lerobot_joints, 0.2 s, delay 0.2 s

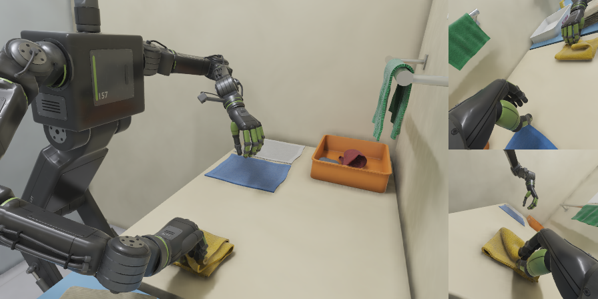R joints 40 52 -55 73 136 -68 -98, 456 -213 850, 3 51 -86, 3 86 51, 0, tips 15 36 125, 22 51 126, 5 51 127, -13 47 122, -28 49 109. L joints 73 68 -86 129 49 -44 40, 437 168 954, 15 -10 -98, -81 56 -18, 24, tips 15 -27 125, 21 -67 125, 4 -66 126, -12 -67 122, -28 -69 109. Torso joints 441. Base. Camera 739 -710 1293, -36 87 -34, 91 40 5
{"right_j1.pos": 40.1, "right_j2.pos": 51.9, "right_j3.pos": -54.6, "right_j4.pos": 73.1, "right_j5.pos": 136.1, "right_j6.pos": -68.2, "right_j7.pos": -98.1, "right_grip.pos": 0, "right_thumb_x.pos": 15.0, "right_thumb_y.pos": 36.0, "right_thumb_z.pos": 124.5, "right_index_x.pos": 22.1, "right_index_y.pos": 50.8, "right_index_z.pos": 125.8, "right_middle_x.pos": 4.7, "right_middle_y.pos": 50.8, "right_middle_z.pos": 127.3, "right_ring_x.pos": -12.9, "right_ring_y.pos": 47.4, "right_ring_z.pos": 121.8, "right_little_x.pos": -27.7, "right_little_y.pos": 48.8, "right_little_z.pos": 109.4, "left_j1.pos": 73.0, "left_j2.pos": 67.5, "left_j3.pos": -86.3, "left_j4.pos": 128.6, "left_j5.pos": 48.9, "left_j6.pos": -44.2, "left_j7.pos": 40.0, "left_grip.pos": 25, "left_thumb_x.pos": 15.0, "left_thumb_y.pos": -27.0, "left_thumb_z.pos": 124.7, "left_index_x.pos": 21.2, "left_index_y.pos": -66.7, "left_index_z.pos": 125.4, "left_middle_x.pos": 4.2, "left_middle_y.pos": -66.3, "left_middle_z.pos": 125.6, "left_ring_x.pos": -12.1, "left_ring_y.pos": -67.3, "left_ring_z.pos": 121.5, "left_little_x.pos": -27.8, "left_little_y.pos": -69.2, "left_little_z.pos": 109.2, "t1.pos": 440.6, "forward.pos": 0.0, "left.pos": 0.0, "turn_left.pos": 0.0}

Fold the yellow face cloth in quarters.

{"right_j1.pos": 41.0, "right_j2.pos": 52.1, "right_j3.pos": -56.6, "right_j4.pos": 72.2, "right_j5.pos": 137.4, "right_j6.pos": -68.0, "right_j7.pos": -99.3, "right_grip.pos": 0, "right_thumb_x.pos": 16.6, "right_thumb_y.pos": 54.6, "right_thumb_z.pos": 117.8, "right_index_x.pos": 19.5, "right_index_y.pos": 40.7, "right_index_z.pos": 121.0, "right_middle_x.pos": 4.9, "right_middle_y.pos": 42.1, "right_middle_z.pos": 122.9, "right_ring_x.pos": -12.8, "right_ring_y.pos": 47.8, "right_ring_z.pos": 121.7, "right_little_x.pos": -27.9, "right_little_y.pos": 48.8, "right_little_z.pos": 108.7, "left_j1.pos": 73.0, "left_j2.pos": 67.5, "left_j3.pos": -86.3, "left_j4.pos": 128.5, "left_j5.pos": 48.9, "left_j6.pos": -44.2, "left_j7.pos": 39.9, "left_grip.pos": 26, "left_thumb_x.pos": 14.8, "left_thumb_y.pos": -26.3, "left_thumb_z.pos": 124.4, "left_index_x.pos": 21.2, "left_index_y.pos": -66.8, "left_index_z.pos": 125.5, "left_middle_x.pos": 4.3, "left_middle_y.pos": -66.2, "left_middle_z.pos": 125.6, "left_ring_x.pos": -12.1, "left_ring_y.pos": -67.3, "left_ring_z.pos": 121.5, "left_little_x.pos": -27.7, "left_little_y.pos": -69.2, "left_little_z.pos": 109.1, "t1.pos": 440.7, "forward.pos": -0.1, "left.pos": -0.1, "turn_left.pos": 0.0}
